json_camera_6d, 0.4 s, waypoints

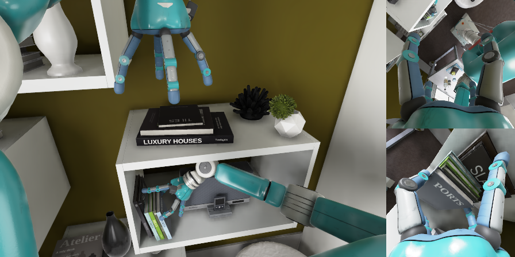R -109 265 749, -74 65 18, -17 -44 88, 92, tips 0 -55 124, 89 0 115, 0 50 124, -90 0 114. L -45 -75 352, 2 90 44, 96 -14 23, 126, tips 0 73 123, 73 0 123, 0 -73 123, -73 0 123. Camera 689, -2 -90 -44
{"right": {"position": [-0.109, 0.265, 0.749], "rotation": [-0.651, -0.621, -0.437, -0.170, -0.441, 0.881], "gripper": 0.092, "thumb": [0.000, -0.055, 0.124], "index": [0.089, 0.000, 0.115], "middle": [0.000, 0.050, 0.124], "ring": [-0.090, 0.000, 0.114]}, "left": {"position": [-0.045, -0.075, 0.352], "rotation": [-0.268, -0.424, 0.865, 0.963, -0.136, 0.231], "gripper": 0.126, "thumb": [0.000, 0.073, 0.123], "index": [0.073, 0.000, 0.123], "middle": [0.000, -0.073, 0.123], "ring": [-0.073, 0.000, 0.123]}}

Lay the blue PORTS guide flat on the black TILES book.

{"right": {"position": [-0.105, 0.264, 0.743], "rotation": [-0.651, -0.621, -0.437, -0.169, -0.443, 0.881], "gripper": 0.077, "thumb": [0.000, -0.025, 0.119], "index": [0.086, 0.000, 0.117], "middle": [0.000, 0.010, 0.112], "ring": [-0.085, 0.000, 0.117]}, "left": {"position": [-0.053, -0.072, 0.352], "rotation": [-0.294, -0.463, 0.836, 0.954, -0.192, 0.229], "gripper": 0.109, "thumb": [0.000, 0.060, 0.123], "index": [0.060, 0.000, 0.123], "middle": [0.000, -0.060, 0.123], "ring": [-0.060, 0.000, 0.123]}}
